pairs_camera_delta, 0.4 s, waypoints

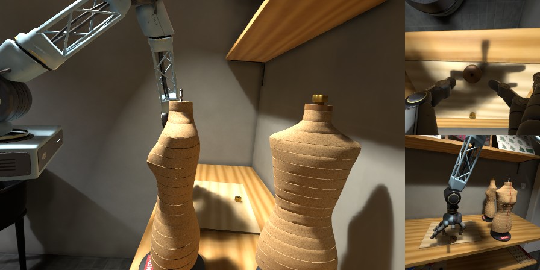R -87 205 935, 14 98 16, 6 -17 98, 72, tips 0 -49 176, 30 124 157, 0 46 178, -30 123 159. Camera 449, 7 -98 -17

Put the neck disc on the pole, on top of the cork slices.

position x=-5 y=+4 z=-3 rotation rx=+2.1 ry=-20.8 rz=-7.7 grip=+1 thumb thumb_x=+0 thumb_y=+0 thumb_z=+0 index index_x=+0 index_y=+0 index_z=+0 middle middle_x=+0 middle_y=+0 middle_z=-1 ring ring_x=+0 ring_y=+2 ring_z=-1
